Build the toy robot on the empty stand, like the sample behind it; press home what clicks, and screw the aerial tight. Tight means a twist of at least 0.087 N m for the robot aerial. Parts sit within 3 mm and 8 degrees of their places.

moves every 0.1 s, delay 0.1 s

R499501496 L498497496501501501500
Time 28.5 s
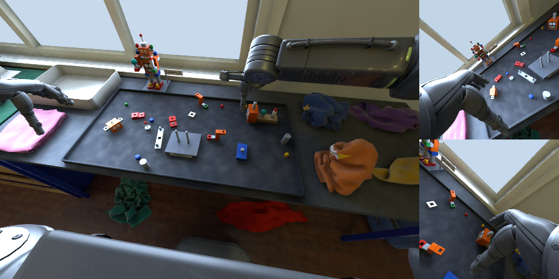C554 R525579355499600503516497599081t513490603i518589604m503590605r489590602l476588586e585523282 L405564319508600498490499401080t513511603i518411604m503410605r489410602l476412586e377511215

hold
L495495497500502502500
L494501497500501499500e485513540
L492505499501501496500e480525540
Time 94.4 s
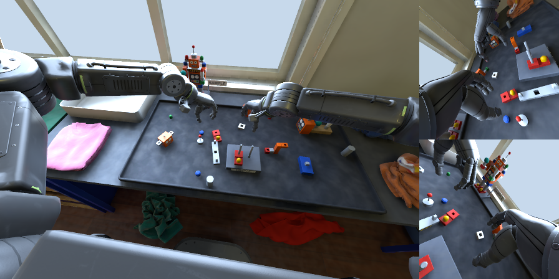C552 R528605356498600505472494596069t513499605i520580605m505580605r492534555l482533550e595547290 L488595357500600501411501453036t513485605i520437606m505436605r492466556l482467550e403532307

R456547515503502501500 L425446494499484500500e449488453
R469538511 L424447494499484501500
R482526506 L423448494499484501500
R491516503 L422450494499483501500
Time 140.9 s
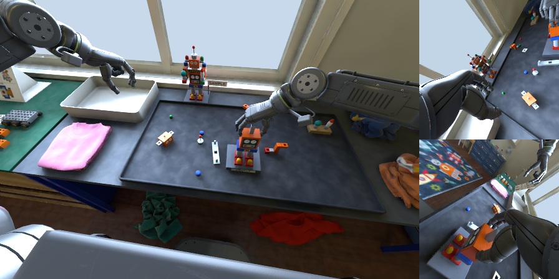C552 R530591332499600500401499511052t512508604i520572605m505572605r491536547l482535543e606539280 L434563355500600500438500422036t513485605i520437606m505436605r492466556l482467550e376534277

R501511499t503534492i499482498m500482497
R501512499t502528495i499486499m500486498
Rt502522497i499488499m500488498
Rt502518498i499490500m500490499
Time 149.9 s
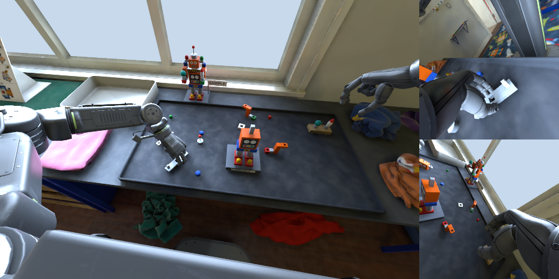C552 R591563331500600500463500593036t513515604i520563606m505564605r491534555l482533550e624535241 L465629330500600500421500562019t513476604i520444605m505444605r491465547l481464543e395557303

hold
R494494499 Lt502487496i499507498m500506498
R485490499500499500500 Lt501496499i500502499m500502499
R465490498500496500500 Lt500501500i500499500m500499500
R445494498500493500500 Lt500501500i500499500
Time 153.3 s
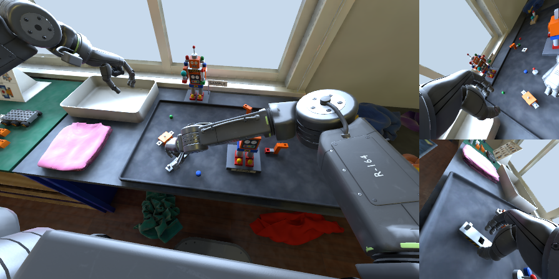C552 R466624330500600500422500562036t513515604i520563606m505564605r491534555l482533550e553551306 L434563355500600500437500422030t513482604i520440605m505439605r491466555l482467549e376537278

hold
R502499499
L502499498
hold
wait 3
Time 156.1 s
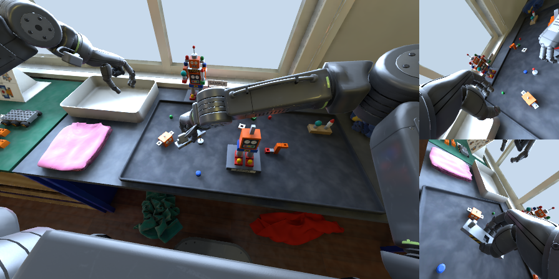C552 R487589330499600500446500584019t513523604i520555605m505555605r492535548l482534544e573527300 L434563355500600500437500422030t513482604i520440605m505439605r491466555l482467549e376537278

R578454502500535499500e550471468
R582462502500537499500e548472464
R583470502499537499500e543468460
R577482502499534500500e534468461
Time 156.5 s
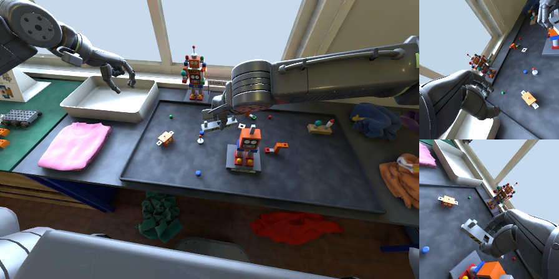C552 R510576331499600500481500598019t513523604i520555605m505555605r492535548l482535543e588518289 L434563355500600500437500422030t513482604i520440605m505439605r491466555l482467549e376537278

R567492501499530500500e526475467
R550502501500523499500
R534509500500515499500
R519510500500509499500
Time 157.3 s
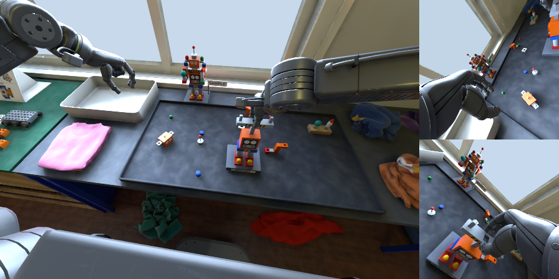C552 R530577332500600500512500599019t513523604i520555605m505555605r492535548l482535543e596514280 L434563355500600500437500422030t513482604i520440605m505439605r491466555l482467549e376537278

hold
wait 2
R501501499500500501500
R501502499500500502500
R501504499
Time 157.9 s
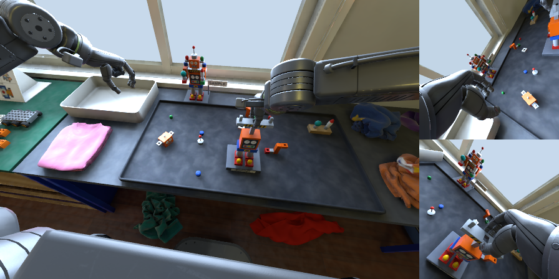C552 R530578332499600500512500599019t513523604i520555605m505555605r492535548l482535543e596514280 L434563355500600500437500422030t513482604i520440605m505439605r491466555l482467549e376537278

R501506499
R501507499
R501508498
R501508498
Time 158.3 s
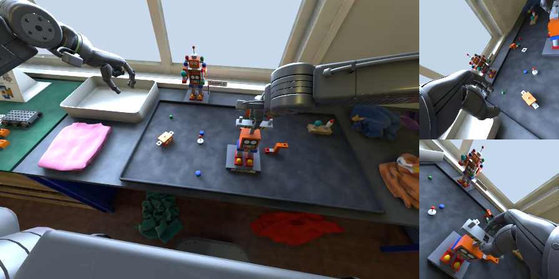C552 R530580332498600500512501599019t513523604i520555605m505555605r492535548l482535543e597515281 L434563355500600500437500422030t513482604i520440605m505439605r491466555l482467549e376537278

R501508498500501500500
R501507499
R501507499
R501507499
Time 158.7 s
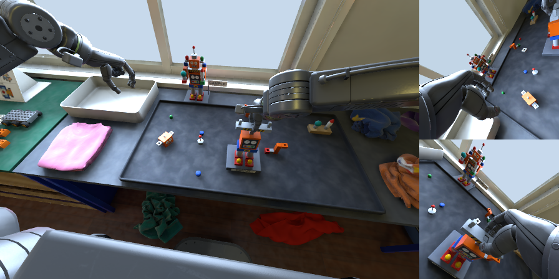C552 R530582332498600500513501599019t513523604i520555605m505555605r492535548l482535543e597517282 L434563355500600500437500422030t513482604i520440605m505439605r491466555l482467549e376537278

R501508499
R501508499
R501508499
R501507499
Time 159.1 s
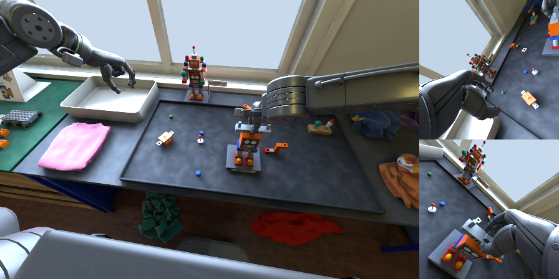C552 R530585332498600500513501599019t513523604i520555605m505555605r492535548l482535543e596518283 L434563355500600500437500422030t513482604i520440605m505439605r491466555l482467549e376537278

R501507499
R501508499
R501508499
R501506499
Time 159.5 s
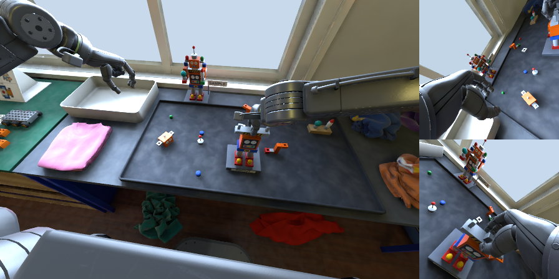C552 R530587332498600500513501599019t513523604i520555605m505555605r492535548l482535543e596519283 L434563355500600500437500422030t513482604i520440605m505439605r491466555l482467549e376537278

Re498499501
R501499499t502518494i498491497m500494498r500501499
hold
hold
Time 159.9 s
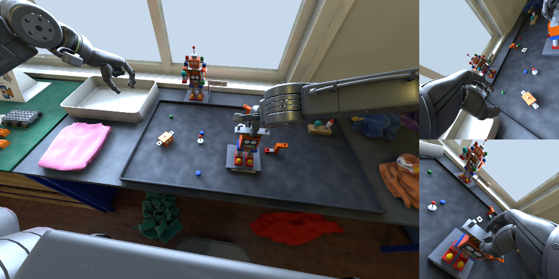C552 R530588332498600500513501599019t513524604i520555605m505555604r492536547l482535543e596519283 L434563355500600500437500422030t513482604i520440605m505439605r491466555l482467549e376537278

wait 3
R501500499500502500500t502521492i498488497m500491497
R501500499500503500500t504533484i498482494m499485494r500500501
Rt505539478i497478491m499482491
Rt504531486i498483494m499486494r499500500
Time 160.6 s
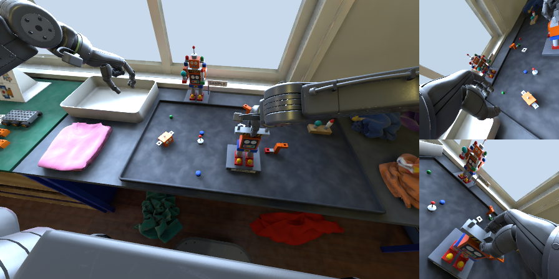C552 R530587332498600500514501599018t513524604i520555605m505555605r492536547l482535543e596519284 L434563355500600500437500422030t513482604i520440605m505439605r491466555l482467549e376537278

Rt501511497i499494498m500495498r500500499
Rt500499500i501501500m500501500
Rt500498500i500502500m500502500
Rt500498500i500502500m500502500
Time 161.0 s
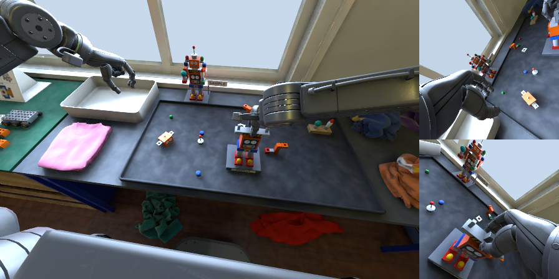C552 R530587332498600499515501599021t513522604i519556605m506556605r492536547l482535543e595519284 L434563355500600500437500422030t513482604i520440605m505439605r491466555l482467549e376537278

Rt500498500i500502500m500503500
Rt500496500i500505500m500505500r500500501l500500501
Rt500496500i501505500r500497503l501498502
Rr500498505l500498504
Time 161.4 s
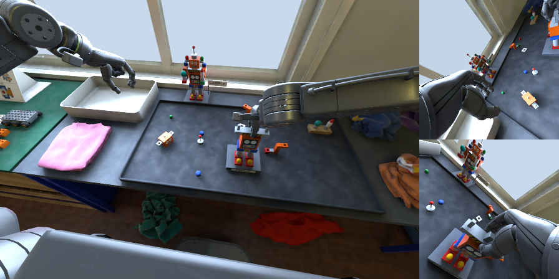C552 R530588332498600499515501599028t513519604i519560605m506560605r492536547l482535543e595519284 L434563355500600500437500422030t513482604i520440605m505439605r491466555l482467549e376537278

Rm500501501r500499503l500499503
R500498499r500500502l500500502
R500493499r500500502l500500501
R500488499500498500500l500500501
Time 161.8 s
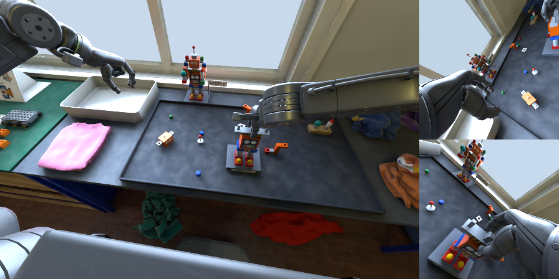C552 R530587332498600499515501599033t513517604i520562605m506562605r492534551l482533547e595518284 L434563355500600500437500422030t513482604i520440605m505439605r491466555l482467549e376537278

R500487499500489500500l500500501
R500489499500477500500r500500502l501500501
R501494498500462500500r500500503l501500503
R501497498500451500500r500500502l500500501
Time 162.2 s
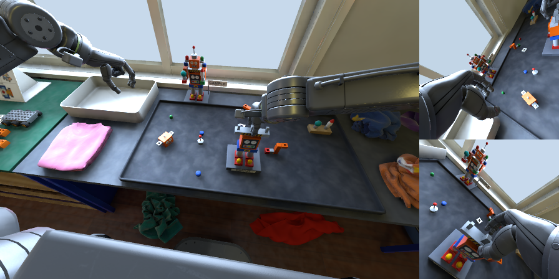C552 R530584332499600499502501600033t513517604i520562605m506562606r492534554l482533548e599519280 L434563355500600500437500422030t513482604i520440605m505439605r491466555l482467549e376537278

R502499499501444500500l500500502
R501499499501441501500
R501499500502439501500
R501499500502439502500
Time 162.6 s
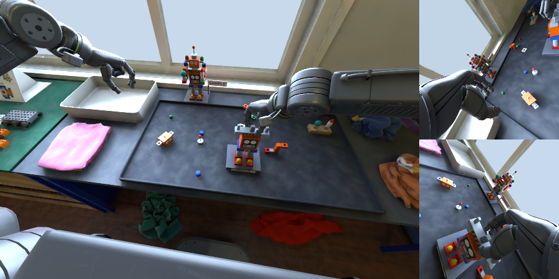C552 R530584331501600497440503580033t513517604i520562605m506562606r492534555l482533550e606524275 L434563355500600500437500422030t513482604i520440605m505439605r491466555l482467549e376537278

R500498501502440502500
R500499501502444502500t500502500i500497500m500496500e498529513
R500499500501453502500t500505500i500495500m500494500
R500499499501464502500i500495500
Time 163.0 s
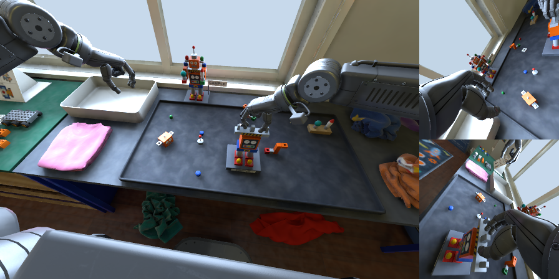C552 R530584332501600499408501538030t513518604i520561605m506560606r492534555l482533550e607532277 L434563355500600500437500422030t513482604i520440605m505439605r491466555l482467549e376537278

R500499498501478502500t500504500i500495500m500495500
Rt500504500i500496500
R500503499500495500500t500503499i500497499m499497499
R500506499t501515496i499492498m499492497r500500498l500500498
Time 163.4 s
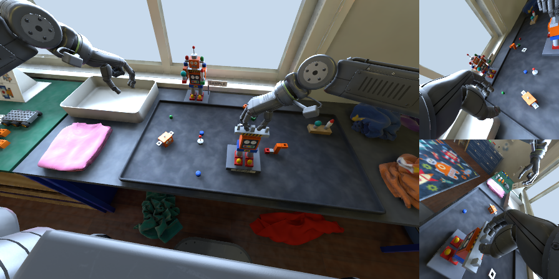C552 R530584332499600500401499514019t513523604i520555605m506554606r492534555l482533550e606535279 L434563355500600500437500422030t513482604i520440605m505439605r491466555l482467549e376537278

R500507499t500501500i500499500m500499500r499500500l500500499
R501507499t500508498i499496499m500496498r500500499l500500499
Rt500507498i499496499m500496499r500500498l501500498
Rt500505499i500498500m500497499
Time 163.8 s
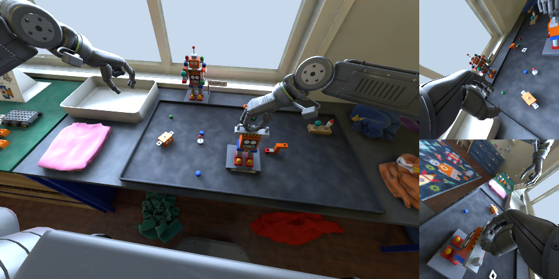C552 R530585332500600500401500513010t513529603i519551604m505551604r492534554l482533549e606536280 L434563355500600500437500422030t513482604i520440605m505439605r491466555l482467549e376537278

Rr500500498
Rt500502500i500499500m500499500r500500498l500500498
Rt500500501r500500498
Rt500499500i500501500m500500501
Rt500498501r500501499l500501499
R501506499t500497501i500501501r500501501l500501501
